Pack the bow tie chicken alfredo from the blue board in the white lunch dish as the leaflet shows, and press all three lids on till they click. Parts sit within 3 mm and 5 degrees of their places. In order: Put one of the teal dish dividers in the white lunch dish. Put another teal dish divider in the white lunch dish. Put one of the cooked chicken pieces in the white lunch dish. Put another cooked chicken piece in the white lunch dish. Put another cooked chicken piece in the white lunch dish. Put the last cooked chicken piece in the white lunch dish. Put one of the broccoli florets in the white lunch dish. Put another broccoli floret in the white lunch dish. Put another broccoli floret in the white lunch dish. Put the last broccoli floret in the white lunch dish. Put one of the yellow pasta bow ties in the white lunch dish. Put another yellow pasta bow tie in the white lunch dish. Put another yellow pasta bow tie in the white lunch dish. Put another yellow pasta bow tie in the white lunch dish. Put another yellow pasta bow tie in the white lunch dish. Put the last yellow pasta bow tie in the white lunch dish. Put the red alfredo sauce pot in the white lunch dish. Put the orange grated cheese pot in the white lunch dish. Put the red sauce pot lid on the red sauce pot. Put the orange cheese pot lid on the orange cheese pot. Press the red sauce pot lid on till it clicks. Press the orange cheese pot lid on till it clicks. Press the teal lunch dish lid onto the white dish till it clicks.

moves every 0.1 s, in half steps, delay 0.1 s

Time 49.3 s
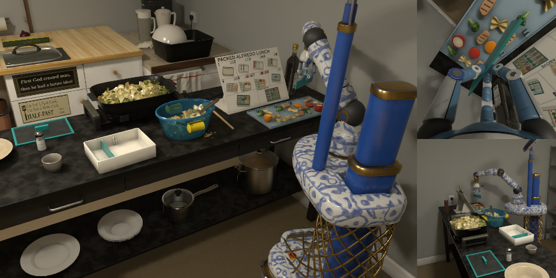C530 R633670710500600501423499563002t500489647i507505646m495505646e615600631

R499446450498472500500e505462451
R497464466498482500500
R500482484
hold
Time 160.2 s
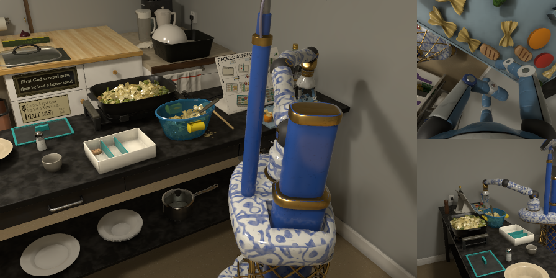C530 R625697683500600500585500553038t500528602i523513647m477513646e579630616

hold
hold
hold
R487524506500502500500e488518508
R479550512
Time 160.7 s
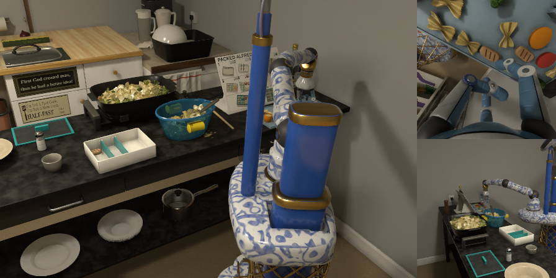C530 R625698683500600500585500552038t500528602i523513647m477513646e578631617

R481556512
R491542505
R496530501t500500499
R500522500
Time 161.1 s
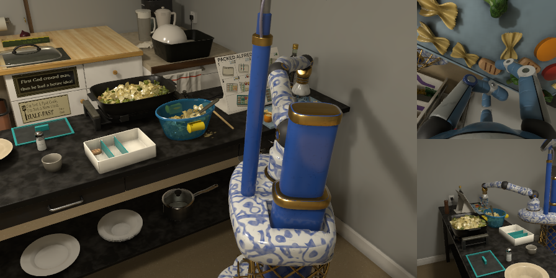C530 R622708685500600500586500552038t500528602i523513647m477513646e576636618

hold
Rt500500501
R500500500
hold
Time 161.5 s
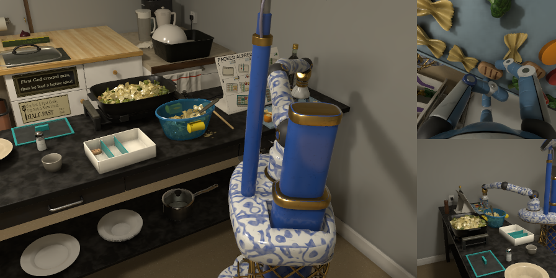C530 R622710685500600500586500552038t500528602i523513647m477513646e576637618

hold
Rt500500499
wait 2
Rt500500501i498499501m502499501
Rt500500501
hold
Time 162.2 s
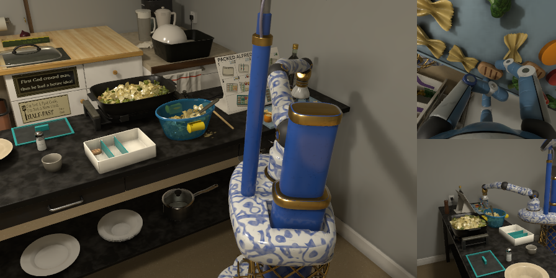C530 R622710685500600500586500552038t500528602i522513647m478513647e576637618

Ri498499501m502499501
Rt500500499i498498500m502499501
Ri497498500m502499500
Ri496498499m503498500
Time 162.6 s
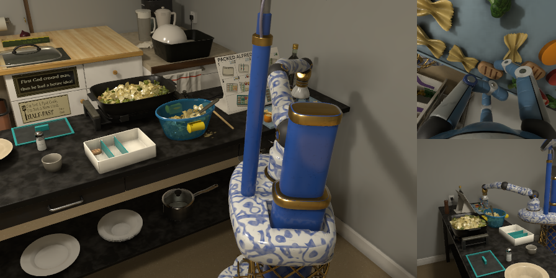C530 R622710685500600500586500552035t500528602i521511648m479512648e576637618

Rt500500501m503498500
Ri496499499
hold
hold
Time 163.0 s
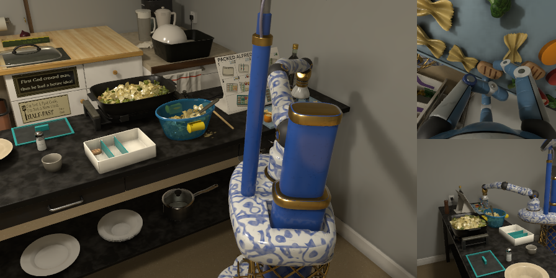C530 R622710685500600500586500552033t500528603i520511648m480511649e576637618

R495468497t500500499m503500499
R490436495500494500500
R478418490500476500500
R468418484500458500500
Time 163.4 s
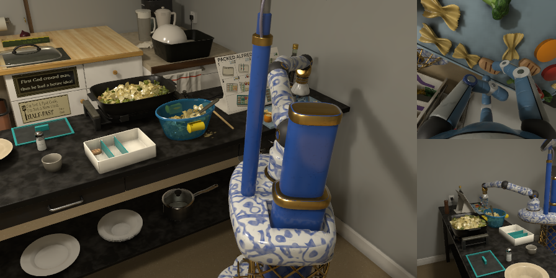C530 R620702684500600500583500555030t500528602i517510647m482511648e575630616

R459426481500448500500e466452476
R471454485498464501500t500500501
hold
R502500499498498501500t500500499
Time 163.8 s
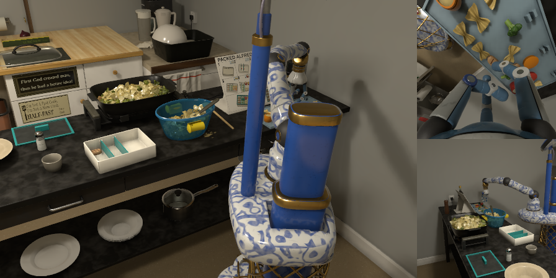C530 R614689681500600500565500576030t500528602i516510647m482511648e570623612

hold
Rt500500499
Rt500500501
R517500501
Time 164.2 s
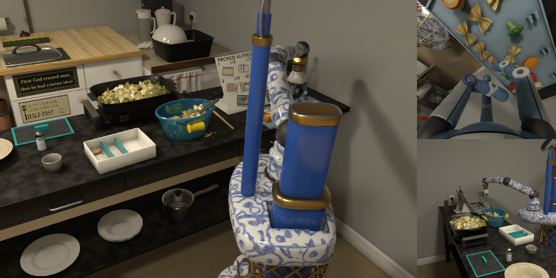C530 R614690681500600500564500576030t500528601i516510647m482511648e570624613

R540500501
R559500502
R566500504
R557500504
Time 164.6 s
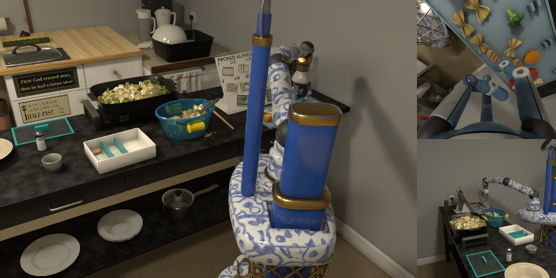C530 R623690681500600499564501576030t500528602i516510647m482511648e579626614

R540500503
R519500501
R508500500
hold
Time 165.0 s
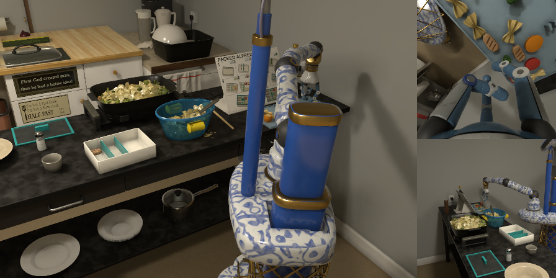C530 R630690682500600499564501576030t500528602i516510647m482511648e584628615

hold
hold
Ri508504499m493503499
hold
Rm494503499
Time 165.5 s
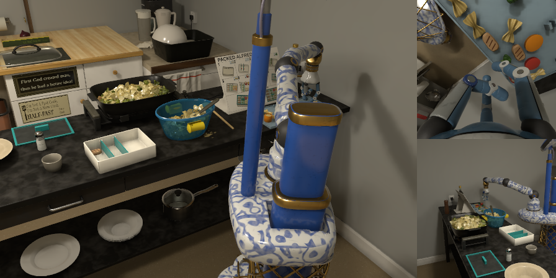C530 R631690682500600500564500576034t500528602i519512647m480512647e584628615

hold
hold
hold
hold
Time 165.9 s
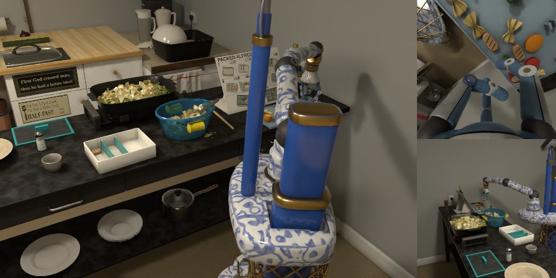C530 R630690682500600500564500576041t500528602i524514646m475514647e584628615

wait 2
R485510500507512494500
R472522498512526490500
R465528495513534486500e414486491
R470526496512534484500
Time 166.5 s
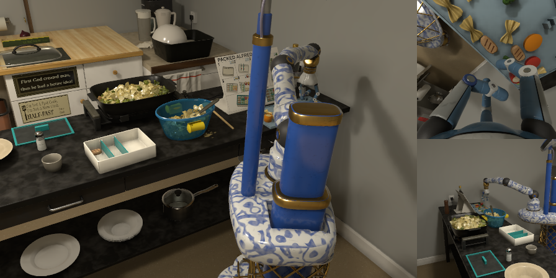C530 R627693682504600505573493568041t500528602i524514646m475514647e573625614

R474524497510528485500
R480516497505520490500
R489508499503510495500
hold
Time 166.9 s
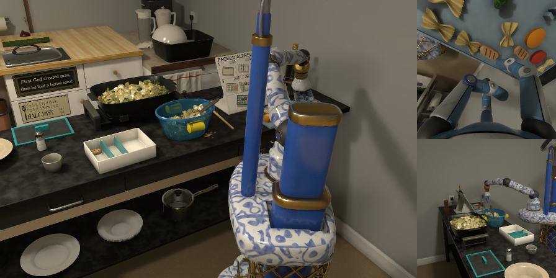C530 R622697682514599509583483552041t500528602i524514646m475514647e563625612

hold
hold
hold
R489528505t500500499
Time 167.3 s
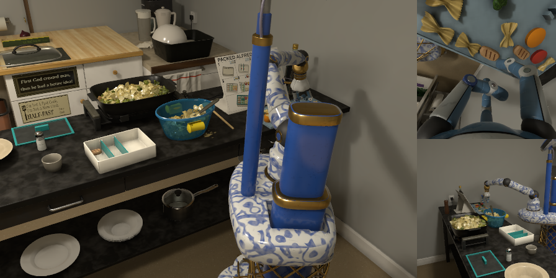C530 R622697682515598510583483553041t500528603i524514646m475514647e563625612

R478556510
R480562510
R491548505t500500501
R498534501
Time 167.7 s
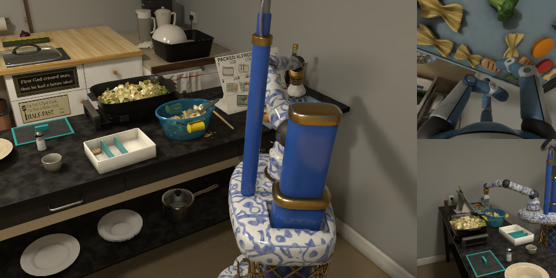C530 R619707683515599509583483553041t500528602i524514646m475514647e561630614

R500522500
R500512500
Rt500500499
hold
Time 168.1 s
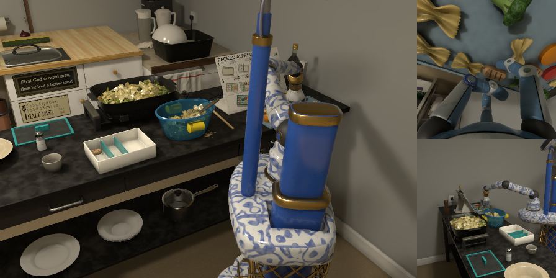C530 R619712683515598509583483553041t500528603i524514646m475514647e561631615

hold
Rt500500501
Rt500500501
hold
hold
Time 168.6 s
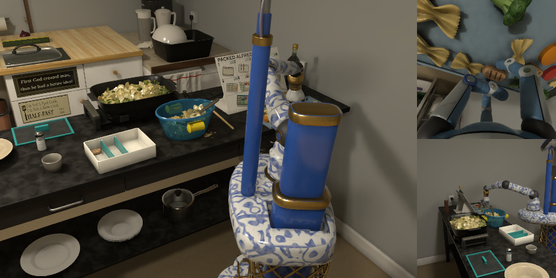C530 R619712683515598509583483553041t500528603i524514646m475514647e561631615

Rt500500499i498499501m502499501
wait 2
Rt500500501i498499501m502499501
Rt500500501i498499501m502499501
Rm503499500
Ri497498500m504498500
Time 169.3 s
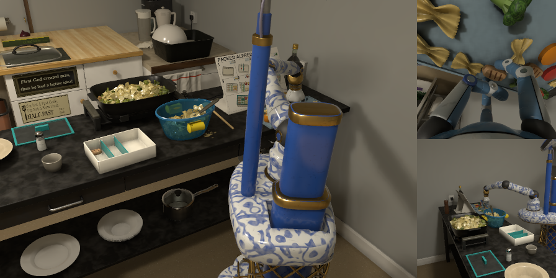C530 R619712683515598509583483553036t500528603i521513648m478513648e561631615

Rt500500499i497498500m504498499
Ri497498499m504498499
Ri496498499m504498499
Rt500500501
hold
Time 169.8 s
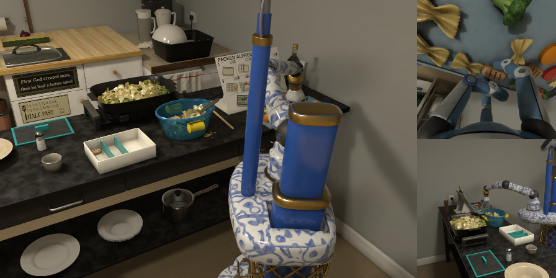C530 R619712683515598510583483553034t500529602i521511648m480511648e561631615

R500494500e496504501
R498464499i496500499e494492495
R491430496500502500500
R473410491500510500500
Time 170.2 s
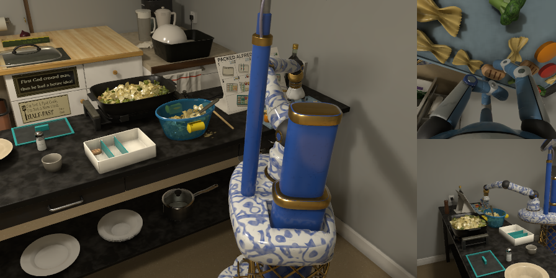C530 R618704683515598510584482552034t500529603i520511648m480510648e560629613

R455406488498518501500
R442410486498524499500
R437412483499528498500
R432414482500530500500e461476472
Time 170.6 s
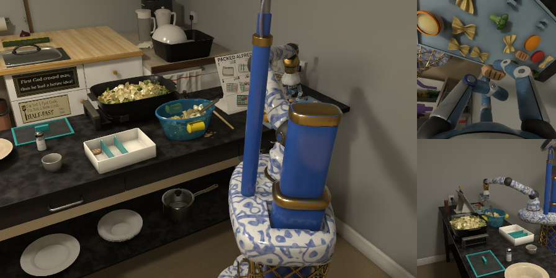C530 R607685680517598507591482538034t500529603i520511648m480510648e553620606

R432416482498530501500e466482475
R432416482498528501500e472482477
R435420483498524501500
R448436486498518501500
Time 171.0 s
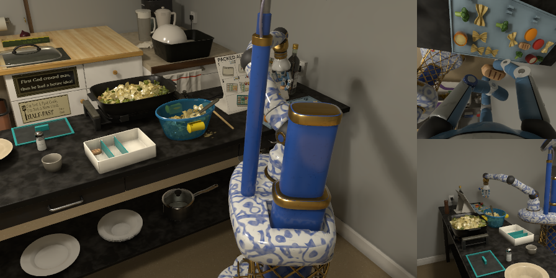C530 R593667676517598504596482519034t500529603i520511648m480510648e546616601

R464456490498512501500
R482478495
hold
hold
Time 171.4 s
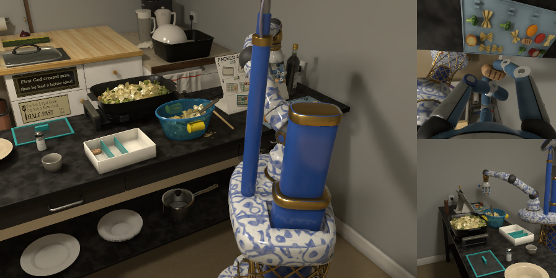C530 R588661674517598503597482514034t500529603i520511648m480510648e546614599

hold
hold
B500501502
B499505507
B497510515
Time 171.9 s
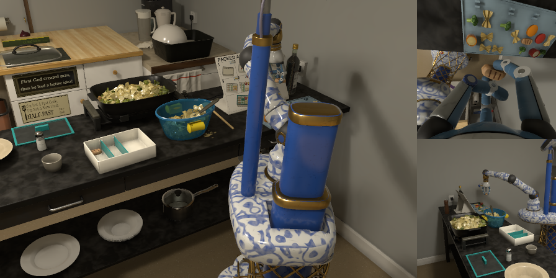C530 R587661675517598503597483515034t500529603i520511648m480510648e544614599

B495516523
B493521530
B491526538
B490530545
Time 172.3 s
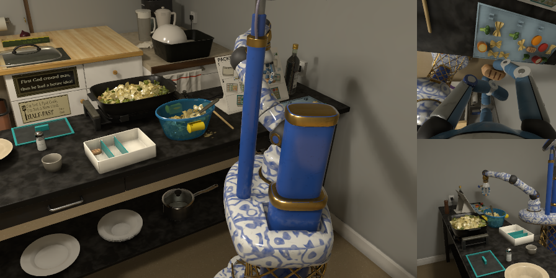C530 R568662673517599504596483522034t500529603i520511648m480510648e529614593

B488534550
B487538555
B486541560
B484544565
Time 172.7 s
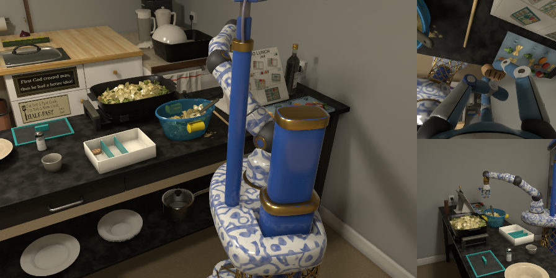C530 R525662662516598507591483538034t500529603i520511648m480510648e503614579

B483545567
B483546568
B484546569
B484547569
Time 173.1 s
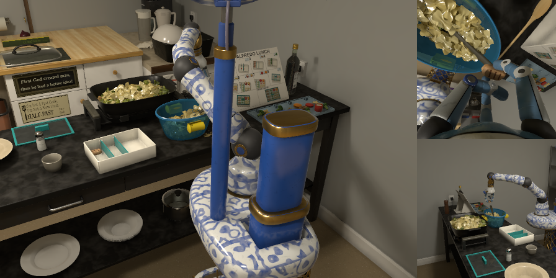C530 R485662645515598509583483554034t500529603i520511648m480510648e474614555

B484545567
B484545565
B485542561
B486540558
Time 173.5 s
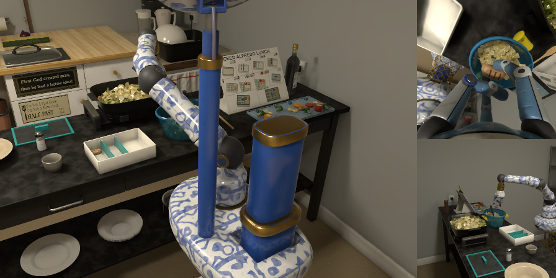C530 R444661617513598512571483569034t500529603i520511648m480510648e451614528

B487536554
B489532547
B491527541
B492523534
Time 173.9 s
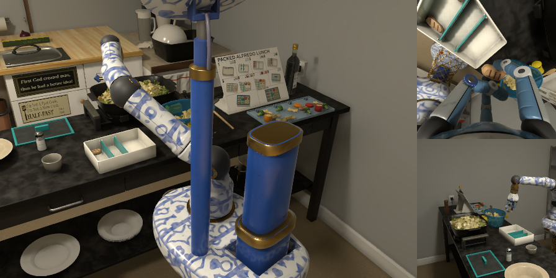C530 R416661591511598514559482579034t500529603i520511648m480510648e438614505

B494518527
B496513518
B498507510
hold
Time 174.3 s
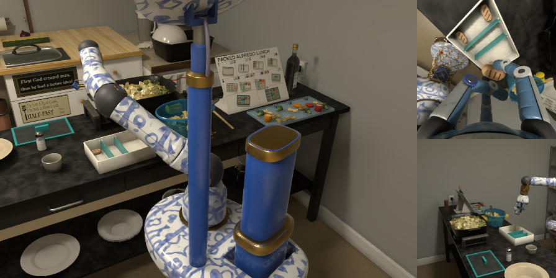C530 R405662577510598515554482583034t500528603i520511648m480510648e434614495

hold
hold
hold
hold
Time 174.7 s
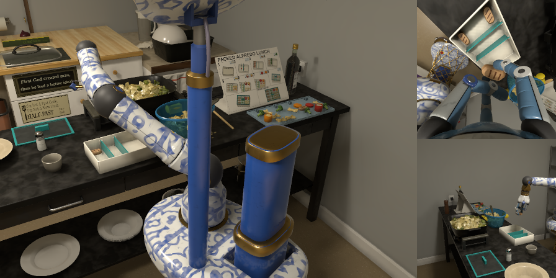C530 R405661576509598515553483583034t500529603i520511648m480510648e434614495

hold
R487532501494508506500
R472564503485518512500
R462586507479528518500
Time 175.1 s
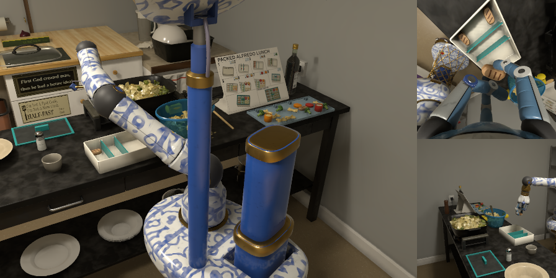C530 R402668577506599509559489580034t500529603i520511648m480510648e433617498

R462592507478534524500
R462594504477536528500e492534535
R462592504480534528500
R469576504486524522500
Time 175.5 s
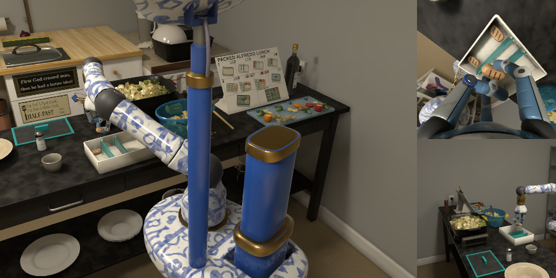C530 R394685577492600495575510565034t500529603i520511648m480510648e431624506

R479552503490516515500
R490526501
hold
hold
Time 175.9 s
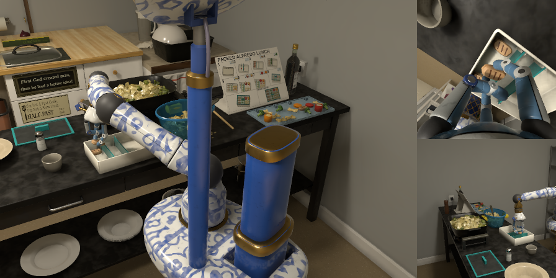C530 R390695578483598490580520557034t500529603i520511648m480510648e431626508

hold
R500500500
hold
hold
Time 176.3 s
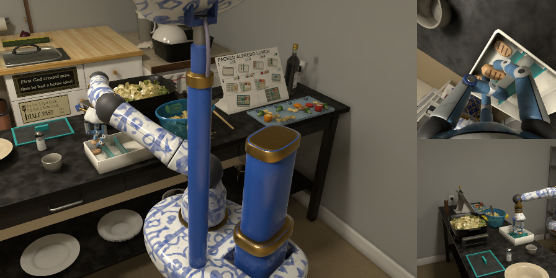C530 R390695578482598490580520557034t500529603i520511648m480510648e431626508

R498528499498500503500
R497554501497500505500
R498556503
R500542500501500503500e490520501
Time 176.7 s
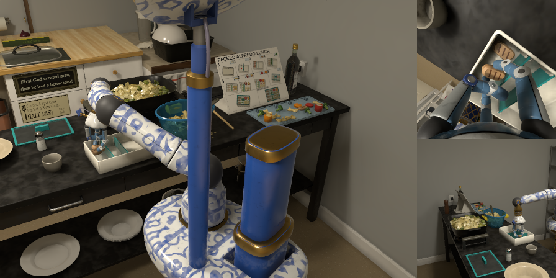C530 R390703578480597488579523556034t500529603i520511648m480510648e430629509

R501532498
R500522500
hold
R500502500
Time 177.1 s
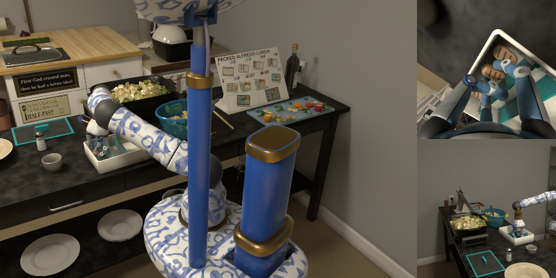C530 R390708578480597489579523557034t500529603i520511648m480510648e429631509

hold
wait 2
Ri502502500m498501500
hold
Ri501503499
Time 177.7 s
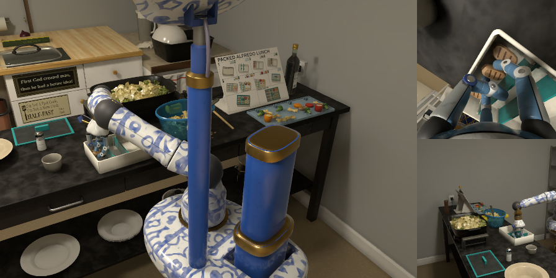C530 R390708578480597489579523557035t500529603i521512648m479511649e428631509

Rt500500499i502502499m498501500
Rm498502499
Ri502500499
Ri500499499m498502499
Rm498502499
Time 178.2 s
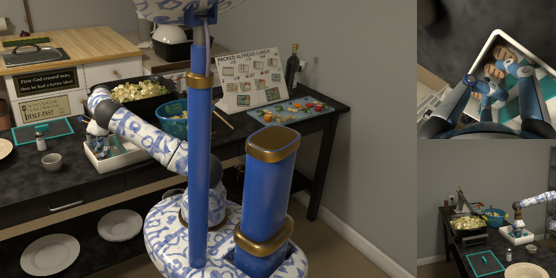C530 R390708578480597489579523557039t500529602i523514647m476513648e428631509

hold
Rm498502499
hold
Rt500500499
R500494500t500500501
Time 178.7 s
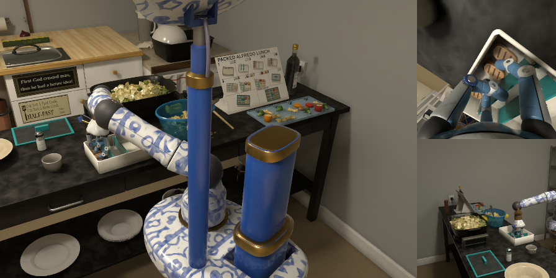C530 R390708578480597489579523557041t500529602i523513647m474515646e428631509

R506468499t500500501
R512442496500500496500
R533438490509500482500
R551450483515502469500
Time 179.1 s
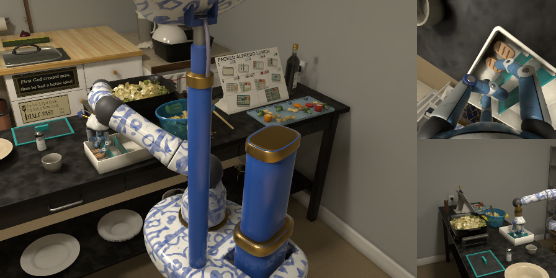C530 R393699577484598492580518557041t500529603i523513647m474515646e430626506

R554470482514502471500e487492446
R542486486510500480500
R523496493505500489500
R508498498502500494500
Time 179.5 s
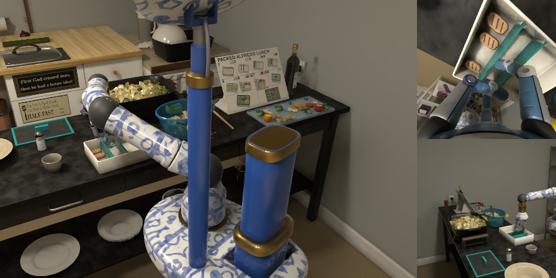C530 R402695574499600500582501557041t500529603i523513647m474515646e428625497

hold
hold
hold
R508502503500478500500
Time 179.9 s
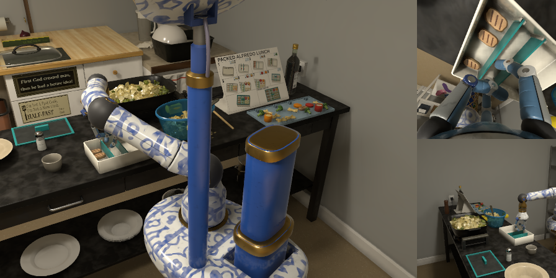C530 R402695574500600500582500557041t500529603i523513647m474515646e428625497

R515502507500454500500
R517498511498440499500
R517498511498434499500
R517500511498430499500e510488511
